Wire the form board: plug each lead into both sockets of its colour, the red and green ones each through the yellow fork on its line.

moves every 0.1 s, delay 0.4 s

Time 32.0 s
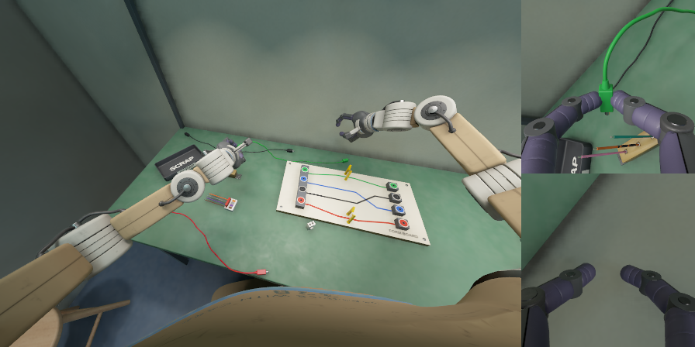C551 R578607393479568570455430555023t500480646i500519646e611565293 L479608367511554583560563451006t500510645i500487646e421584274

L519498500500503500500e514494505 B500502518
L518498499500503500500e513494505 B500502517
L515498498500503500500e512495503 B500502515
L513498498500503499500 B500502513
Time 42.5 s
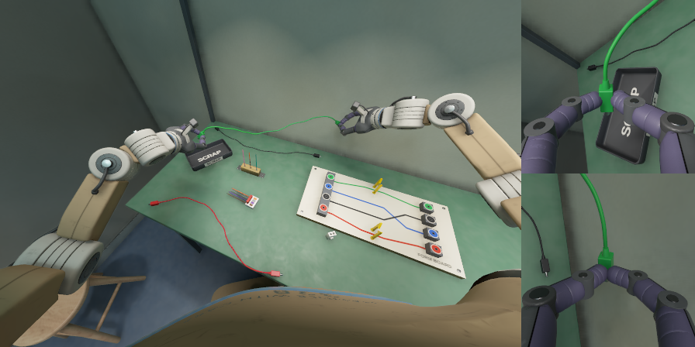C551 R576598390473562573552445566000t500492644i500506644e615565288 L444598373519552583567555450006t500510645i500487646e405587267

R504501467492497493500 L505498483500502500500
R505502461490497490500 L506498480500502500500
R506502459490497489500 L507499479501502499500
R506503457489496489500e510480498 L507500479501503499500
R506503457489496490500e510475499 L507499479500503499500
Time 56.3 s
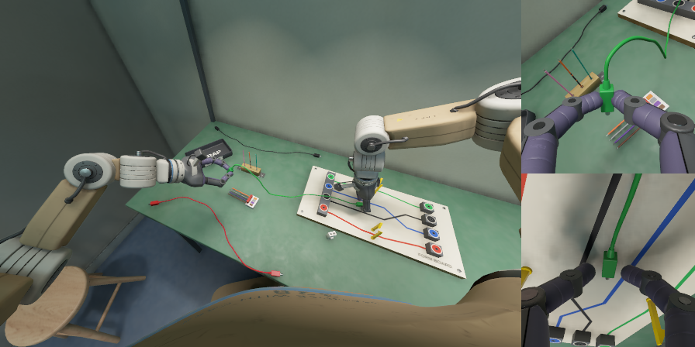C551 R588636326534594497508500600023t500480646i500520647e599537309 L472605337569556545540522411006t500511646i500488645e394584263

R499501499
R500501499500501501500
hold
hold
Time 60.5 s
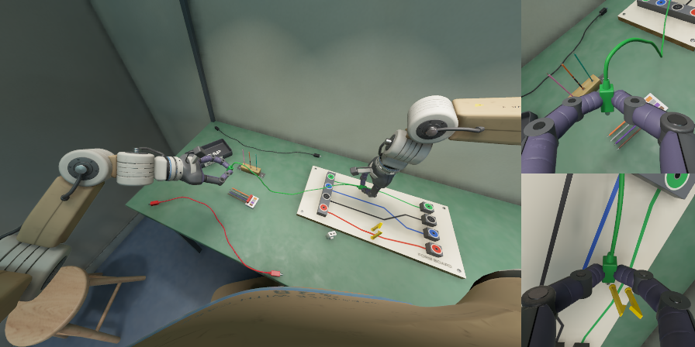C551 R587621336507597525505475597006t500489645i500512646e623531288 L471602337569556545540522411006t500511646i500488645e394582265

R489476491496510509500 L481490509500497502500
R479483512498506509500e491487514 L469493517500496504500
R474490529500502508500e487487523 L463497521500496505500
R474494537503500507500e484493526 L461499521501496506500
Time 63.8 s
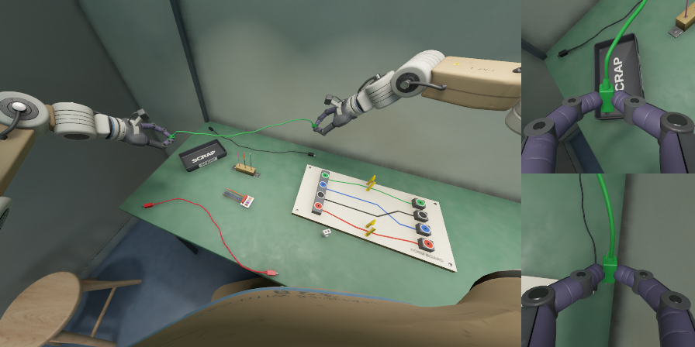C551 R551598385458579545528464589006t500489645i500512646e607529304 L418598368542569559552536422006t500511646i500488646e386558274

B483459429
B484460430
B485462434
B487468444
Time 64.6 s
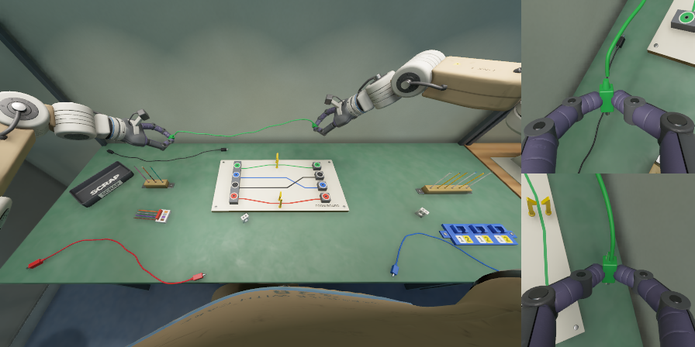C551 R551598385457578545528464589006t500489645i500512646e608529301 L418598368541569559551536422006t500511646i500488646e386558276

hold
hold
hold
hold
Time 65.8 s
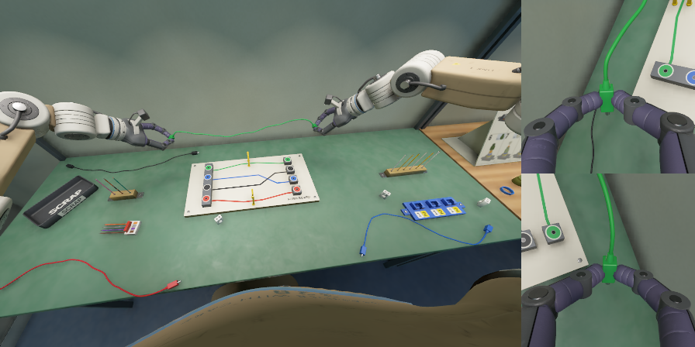C551 R551598385458578545528464589006t500489645i500512646e605529304 L418598368541569559552536422006t500511646i500488646e385558274

R501532499501500497500 L501532499500501504500
R501535498501501497500 L501535498499500504500
R501534498501501497500 L501534498500500504500
R500535498e487519507 L502535497500500503500
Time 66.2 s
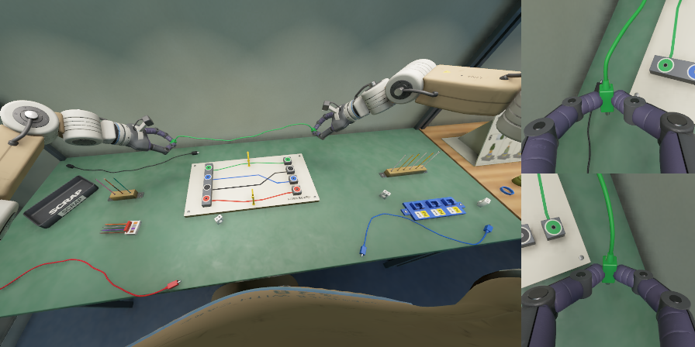C551 R551606385459579545527463589006t500489645i500512646e604533305 L418606368540570559550537422006t500511646i500488646e386562273

R497532498e487517505 L504532497
R489519495500501505500 L513520497503498495500
R481506492499501512500 L522507496505496489500
R479498490499501516500 L523499495506495486500
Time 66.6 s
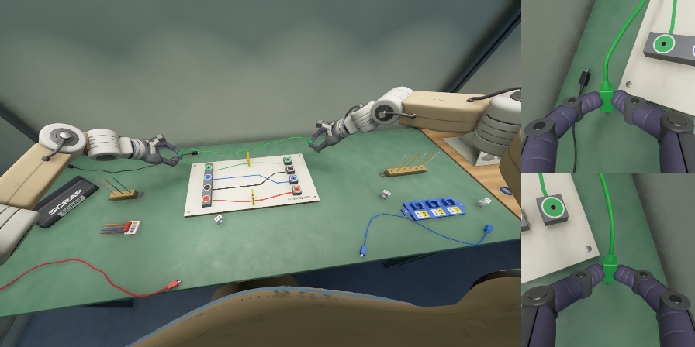C551 R552622385463581546526461588006t500489645i500512646e601541307 L418622368536573558548539421006t500511646i500488646e389567273

R480497491498501517500 L522497495506495484500
R483497493498501517500 L519497496505495483500
R486498494499501518500 L517498496505495482500
R488498495499501518500 L514498496505494482500
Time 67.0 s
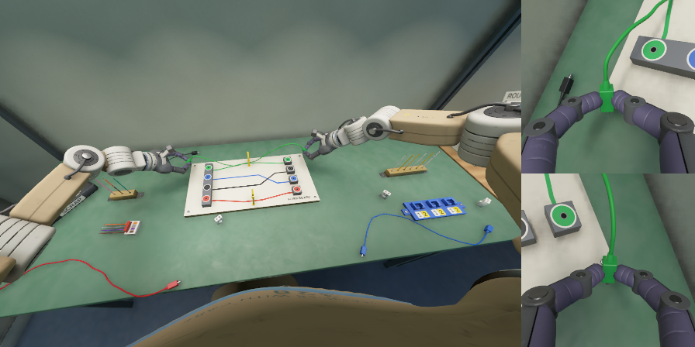C551 R544627383452575546533467588006t500489645i500512646e601547306 L426627367543564564556536426006t500511646i500488646e391576268

R489498495498500518500 L513498496505494483500
R489498495498500517500 L512498497505495483500
R489498495499501517500 L512499497505494483500
R490498495499501516500 L511499497504494484500
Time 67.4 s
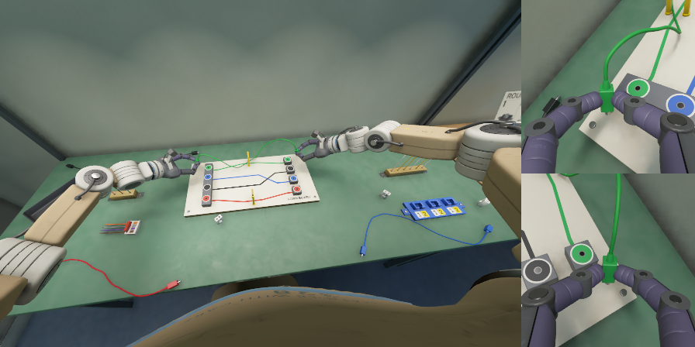C551 R538627381437563545541478589006t500489645i500512646e603553304 L433627367551549570569526432006t500511646i500488646e393583263

R491498495499501515500 L511499497504495485500
R493498496499501512500 L508499497503496489500
R495499497499500508500 L505499497502497493500
R497499498500500504500 L502498498501499496500t500475485i500533481
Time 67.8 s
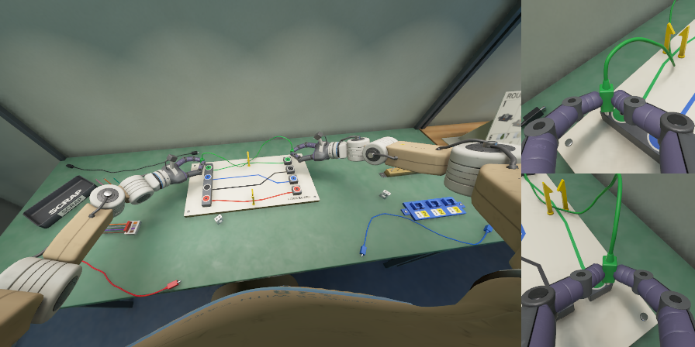C551 R532626379421544544546493589006t500489645i500512646e602564300 L439626366555529579580509441006t500511646i500488646e399592256

L500498499
hold
hold
R500504498 L500504499
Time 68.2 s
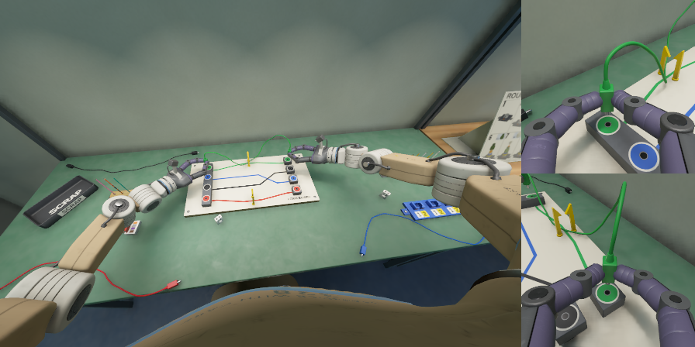C551 R530626379417534544547500588006t500489645i500512646e600569299 L442626366554520582583500445006t500510646i500488646e403595254

R500509497 L500508500
R499509498 L500509500
R500507499 L500507499
R499505498 L500505498
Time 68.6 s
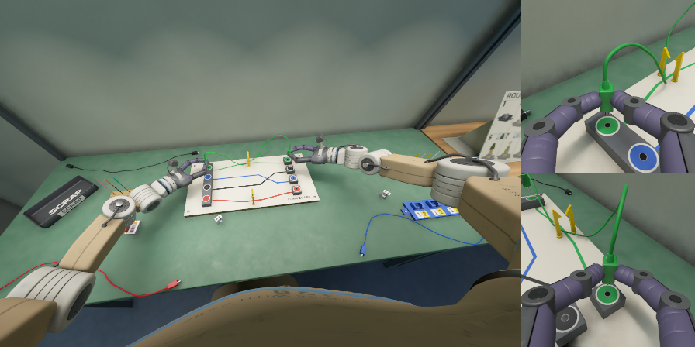C551 R530626379417534544547500588006t500489645i500512646e600569299 L442626366554519582583500444006t500510645i500487646e403595254

R500504499 L500504498
R499504499 L500505499
R499506499 L500506499500500500500
R499508498 L500507499
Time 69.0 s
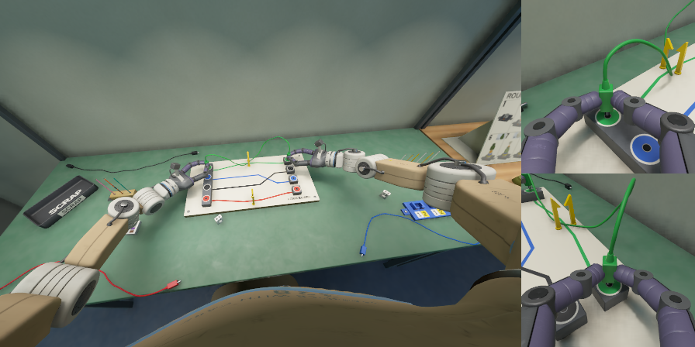C551 R530631378417534544547500589006t500489645i500512646e597572299 L442631366554519582583500444006t500510645i500487646e404595256

R498508498499500500500 L500508500
R498508498 L500509500
R498508498 L500509499
hold
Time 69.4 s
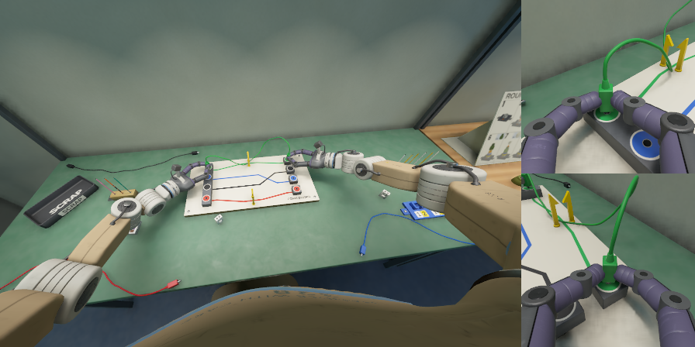C551 R530632379417533544547500588006t500489645i500512646e595574299 L442632367555518582583501444006t500510645i500487646e405594258

R499505498
hold
hold
R499501498 L500501499
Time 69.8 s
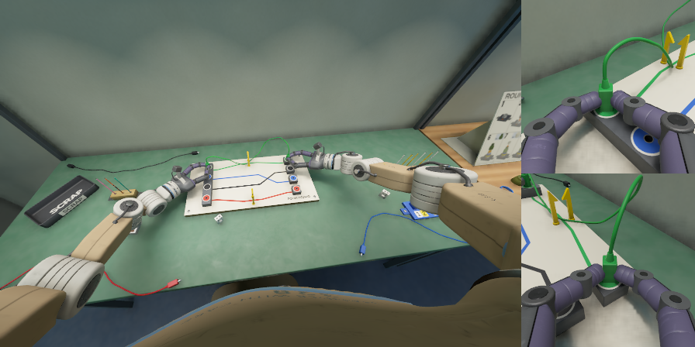C551 R529634380416532544547500588006t500489645i500512646e592575300 L442634367555518582583501444006t500510645i500487646e406594260

R500497498 L500498498
R500497498 L500497498
R500497498 L500497498
hold
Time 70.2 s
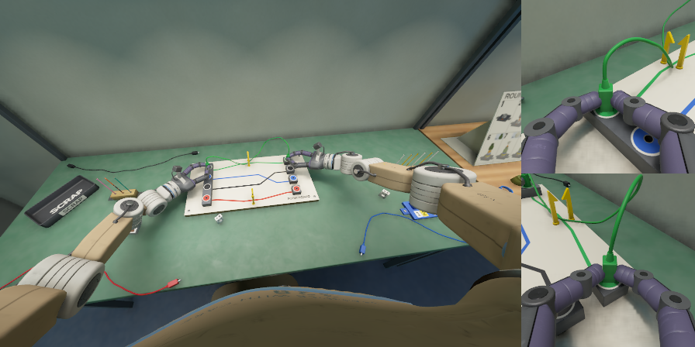C551 R530633380416533544547500588006t500489645i500512646e592575300 L442633367555518582583501444006t500510645i500487646e406594260

L500497499
hold
Lt500476487i500535480
hold
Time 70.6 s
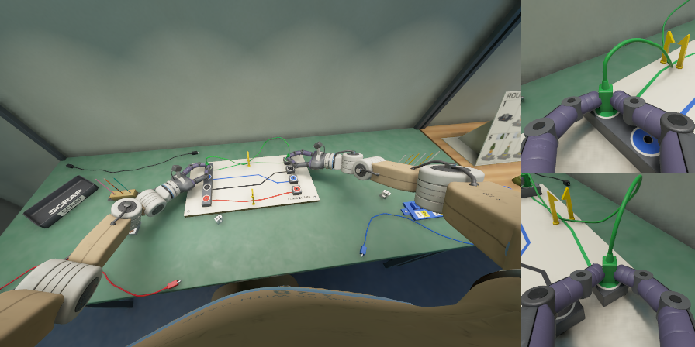C551 R530633379417534544547501588006t500489645i500512646e594574299 L442633366554519582583500444006t500510645i500487646e405595257

hold
R500499498 L500500499
R500501498 L500502499
hold
R500501498
hold
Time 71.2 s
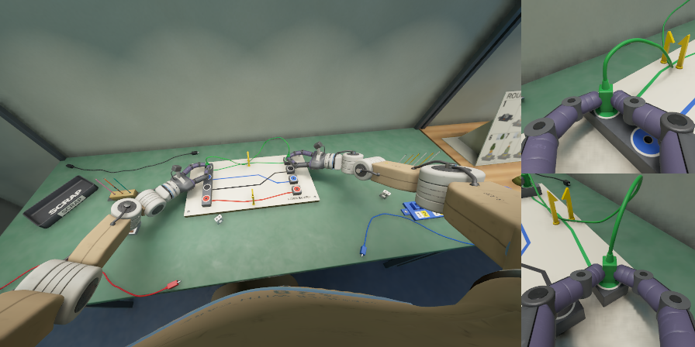C551 R530633379417533544547500588006t500489645i500512646e594574299 L442633366554519582583500444006t500510645i500487646e405594257

hold
Rt500512495i500480490 Lt500487494i500519492
R500500498t500499500i500499500 L500500498t500499500i500501500
R500499498t500498500i500502500 Lt500502500i500498500
R500498498t500496500i500504500 L500499498t500504500i500496500
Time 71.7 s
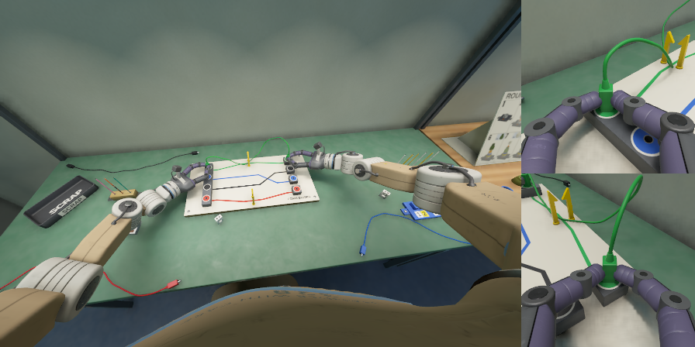C551 R530633379416533544547500588006t500489645i500512646e593575299 L442633367555519582583501444006t500510645i500487646e405594258

R503494496498500497500t500494500i500506500 L498495495497500502500t500508500i500494500
R508488494497500493500t500493500i500506500 L495489490494500504500t500508500i500494500
R514480490495500490500t500495500i500503500 L492480485491500506500t500505500i500497500e479499485
R518473488493500487500t500498500 L489473482488500508500
R520465488493500486500 L488466481487501509500i500501500
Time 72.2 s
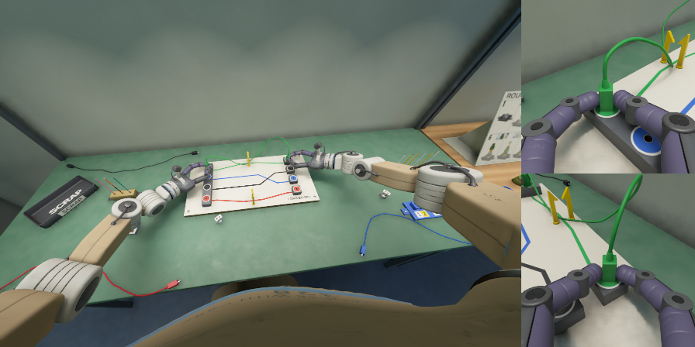C551 R530633378417534544547501588013t500486646i500516647e596573299 L442633366554520582583500444013t500514646i500484647e404595256

R522459487493499486500 L487460483489503510500
R527466485496499487500 L486466488494506512500
R531475484499500489500 L485475493499510513500
R532484483501500492500 L487484496503512513500
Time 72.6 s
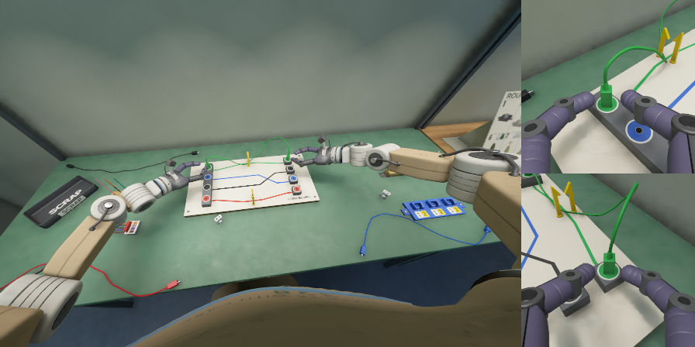C551 R537624375424551541548500588023t500480646i500520647e610557298 L438625359551538577583500445024t500520646i500480647e394593250

R531489484503499494500 L488490498505513512500
R530492484503499495500 L488494499505513512500
R529494484503499495500 L488494500506512511500
R529494485504500495500 L489494500506512511500
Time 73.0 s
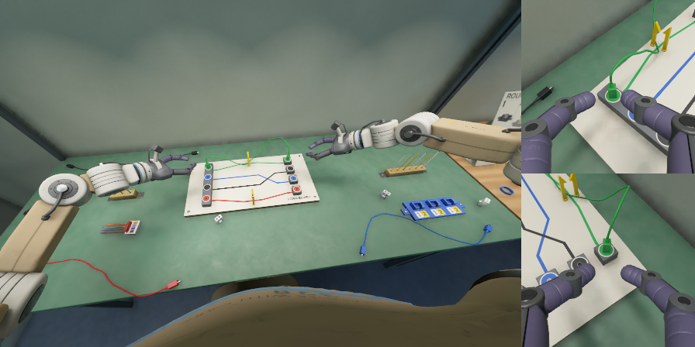C551 R549612368434565539547495588023t500480646i500520647e620545292 L432612355550552570576512436023t500520646i500481647e385585254

R529494485504500495500 L489495499506513511500
R528494484503499496500 L489495499506513511500
R529494484503499496500 L489495499506512511500
R529494484504500495500 L488494500506512511500
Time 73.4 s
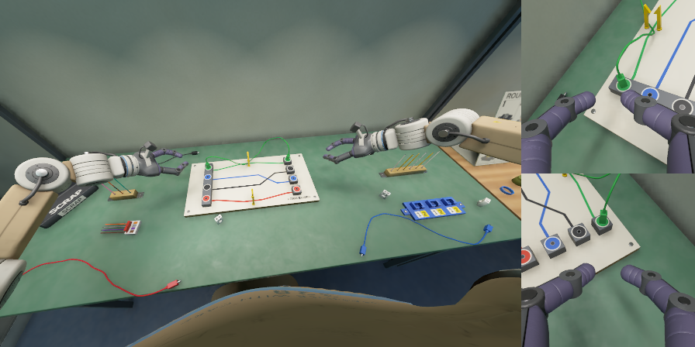C551 R563610362440568542546487588023t500480646i500520647e628542281 L427610355553555564559530425023t500520646i500481647e381578257

R529494484504500495500 L488494500506512512500
R529494484503500495500 L489495499506512512500
R529494484503500495500 L489495499505512511500
R527494485504500496500 L489495499505511510500
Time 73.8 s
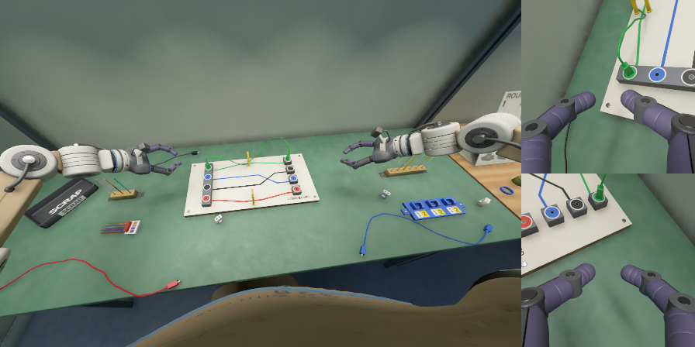C551 R576608355444569546545479587023t500480646i500520647e634540271 L422609355555559559537546419023t500520646i500481647e378572260

R524495487503500496500 L491495499505510509500
R518496490502499497500 L493496499504508508500
R513497492502499498500 L495496500503506505500
R507497495 L497498499501503503500
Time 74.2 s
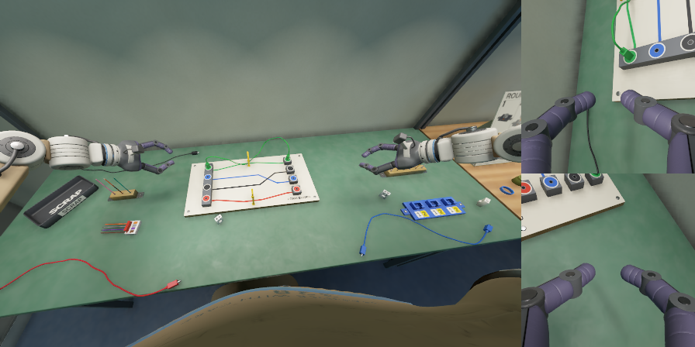C551 R588606349449571549543471586023t500480646i500520647e636538262 L418607355555563555516556419023t500520646i500481647e377567263

R501498498500500499500 L499499498500501501500
hold
hold
B500501501
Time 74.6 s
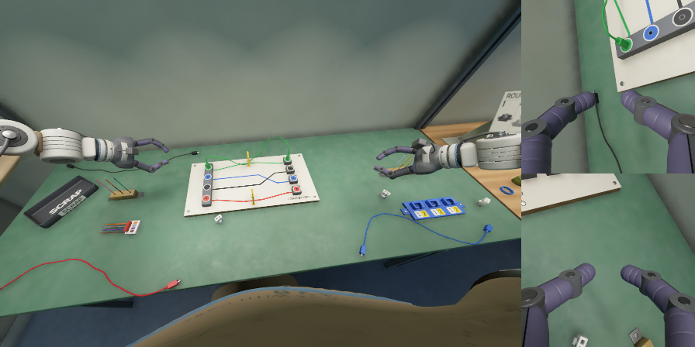C551 R597605345452571552541466584023t500480646i500520647e638536255 L414606356555566552498563422023t500520646i500481647e377562266

B501508508
B504521521
B506535535
B507546546
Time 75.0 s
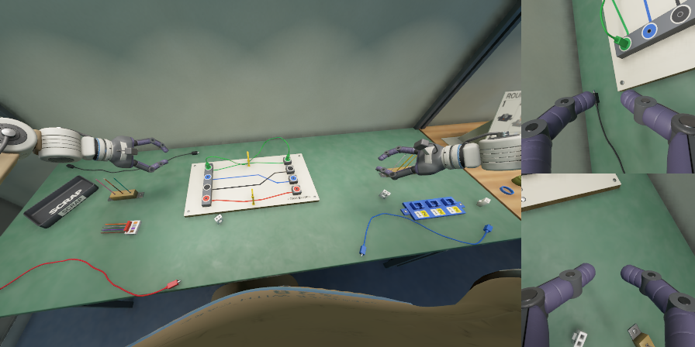C551 R597605345453571552541466585023t500480646i500520647e638536255 L414606355554566551498563422023t500520646i500481647e377562266

B508554553
B508556555
B508554553
B507547547
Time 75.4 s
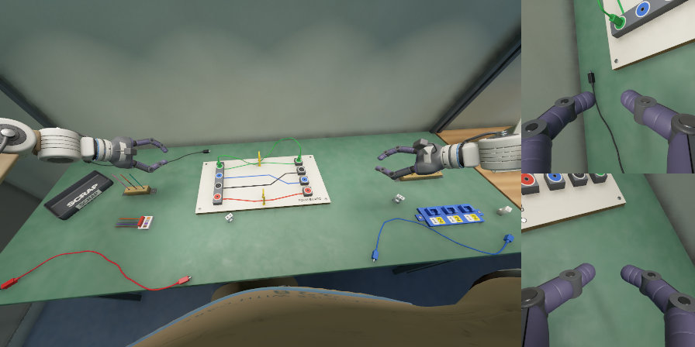C551 R596605345452571552541466585023t500480646i500520647e633536258 L413606355554567551498562422023t500520646i500481647e371562263

B506535536
B504523523
B502510510
B504510511
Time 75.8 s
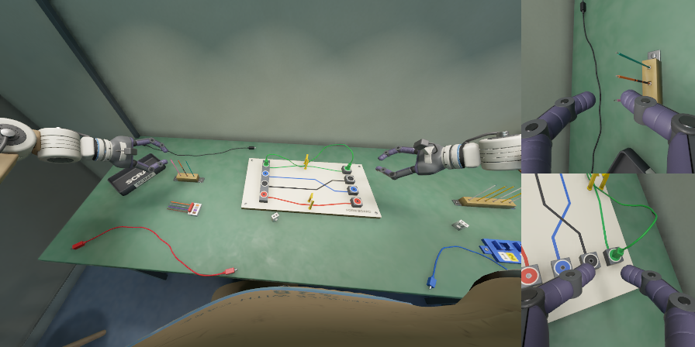C551 R597604345453571552541466585023t500480646i500520647e639536255 L414606355554566552498563422023t500520646i500481647e377562265

B511521523
B517534537
B522544547
B524550554
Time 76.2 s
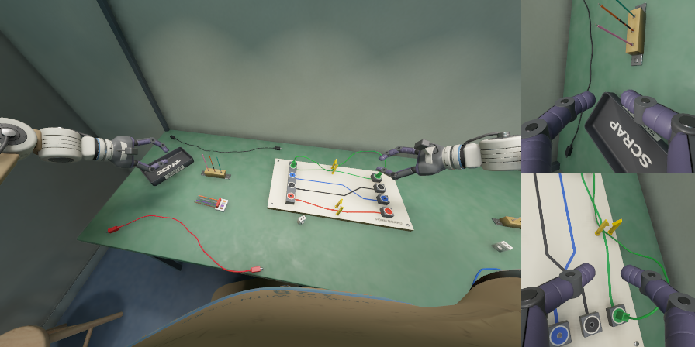C551 R598604345453571552541465585023t500480646i500520647e640536255 L415606355555566551498563422023t500520646i500481647e379562266

B525551556
B523548553
B520541545
B515530533
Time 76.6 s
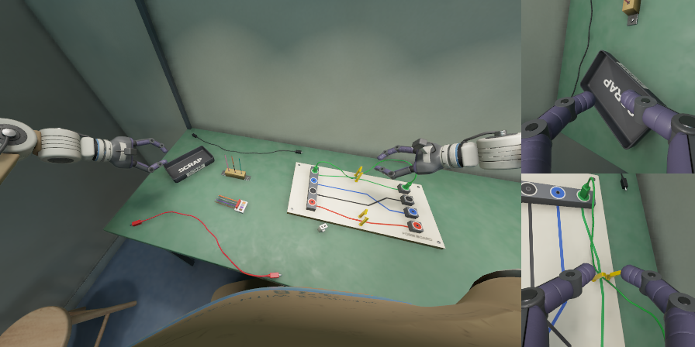C551 R596605345453571552541466585023t500480646i500520647e634536259 L413607356554566551498562422023t500520646i500481647e372562264

B509517519
B505508510
B508509513
B517518525
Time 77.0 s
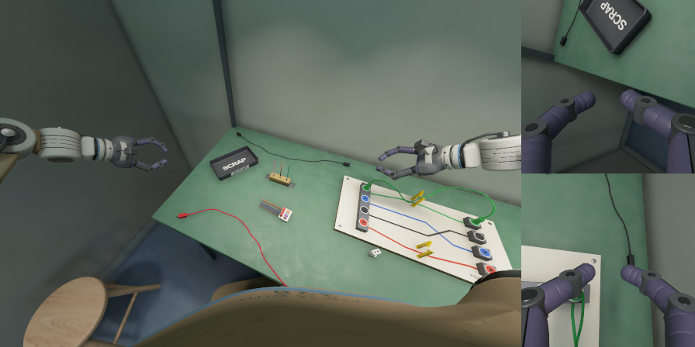C551 R598604345453571552541466585023t500480646i500520647e639536254 L415606355555566551498562422023t500520646i500481647e378562265

B527527538
B533534547
B537540555
B537540556
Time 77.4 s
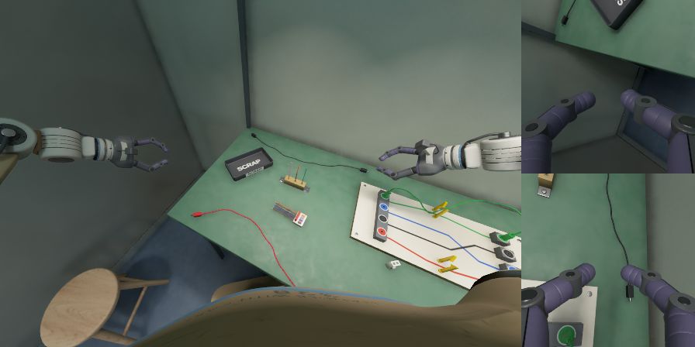C551 R597605345452571552541466584023t500480646i500520647e634536259 L414605356554566552497563422023t500520646i500481647e373562267

B535537552
B531532545
B523524534
B514514520
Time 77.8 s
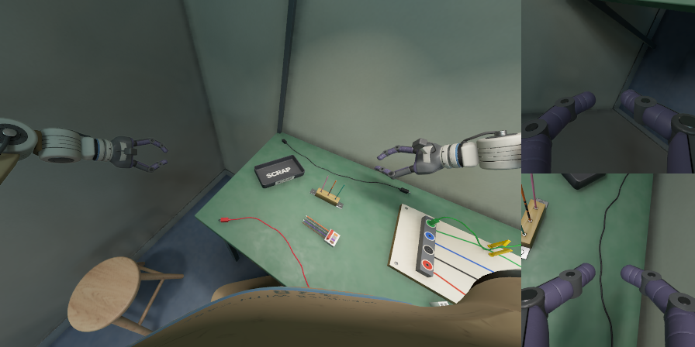C551 R597605345453571552541466585023t500480646i500520647e638536255 L413607356554566551498562422023t500520646i500481647e377562266

hold
hold
hold
hold
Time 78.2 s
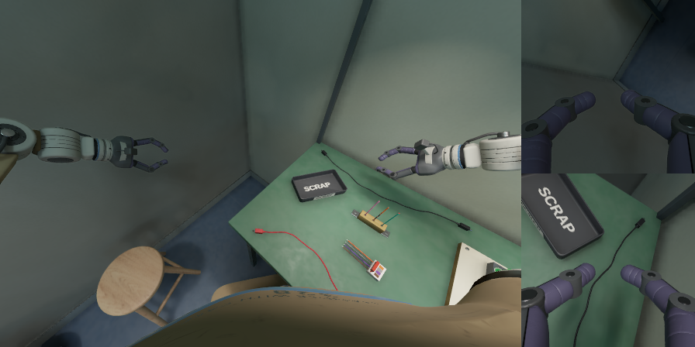C551 R598604344453572552541466585023t500480646i500520647e639536254 L415606355555566551498562422023t500520646i500481647e377562264

hold
hold
hold
hold
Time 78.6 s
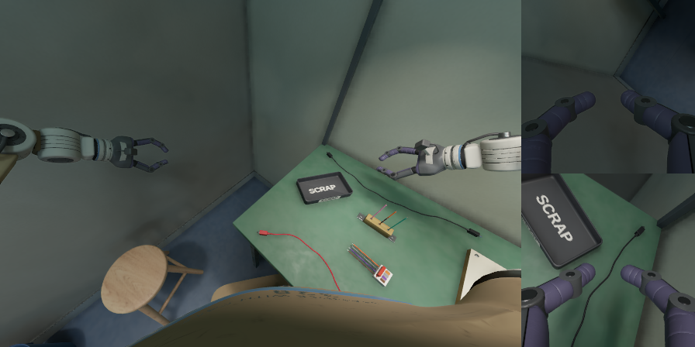C551 R597605345453571552541466584023t500480646i500520647e638536255 L414606355554566552498563422023t500520646i500481647e376562266

hold
hold
R508498494499502497500
R517498488498504494500
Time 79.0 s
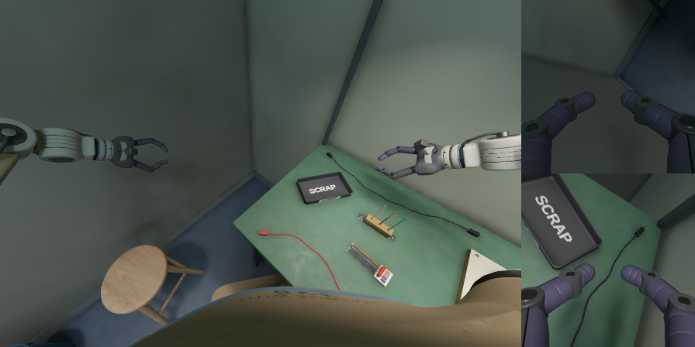C551 R597605345453571552541466585023t500480646i500520647e638536255 L414606355554566551498562422023t500520646i500481647e377562266

R527499482498507491500
R535499478497509489500
R540499476496510487500
R541499476496510486500
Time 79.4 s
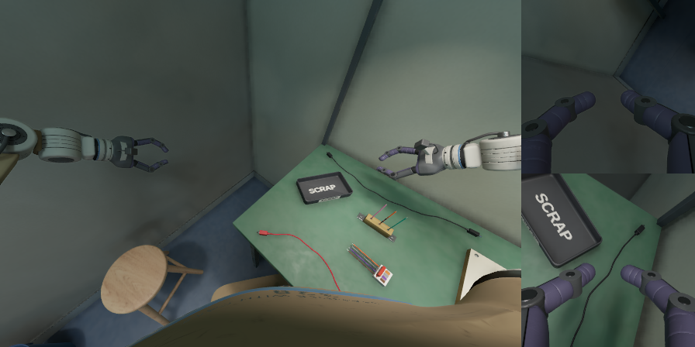C551 R600605343456573552542465584023t500480646i500520647e639535252 L414606355554566551498562422023t500520646i500481647e377562266

R541499476496510487500
R541499476496511487500
R541500475496511486500
R541499475496510486500e499498487
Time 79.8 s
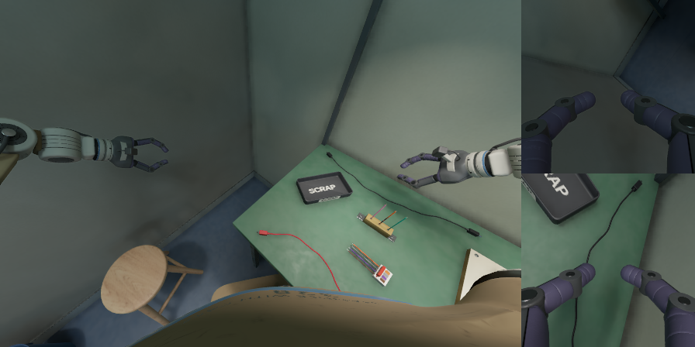C551 R617605334477582553546462580023t500480646i500520647e639533243 L414606356554566551498562422023t500520646i500481647e377562266

R542500474495510486500
R541500475496511486500
R541500476496511486500
R540500477496510486500
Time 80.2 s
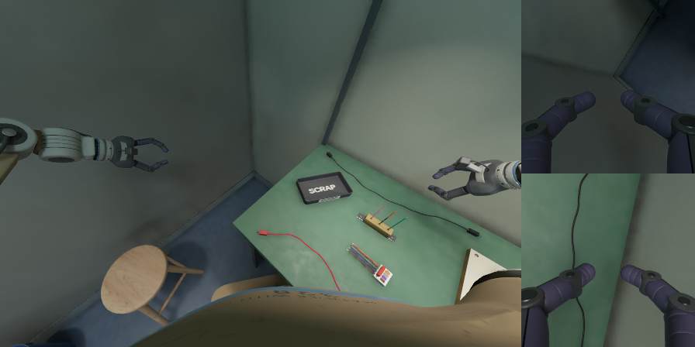C551 R636606324502587550550456574023t500480646i500520647e638530235 L414606356554566551498562422023t500520646i500481647e377562266

R541503476494510487500
R539506477492510489500
R532514482488507492500
R524521489484504497500
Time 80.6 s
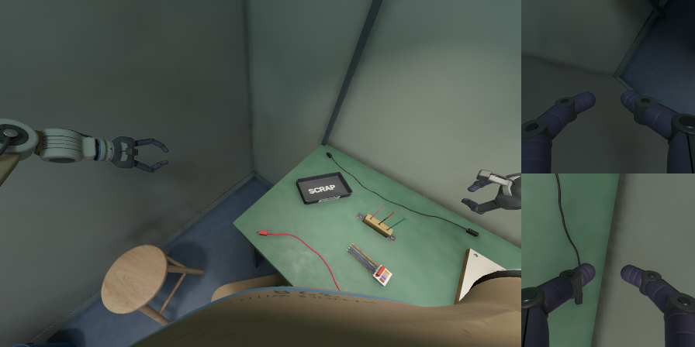C551 R655607313527587542552450569023t500480646i500520647e638529231 L414607356554566551498562422023t500520646i500481647e377562266

R515524495483502501500
R506524498483501504500
R502525500482500506500
R500525502483499506500
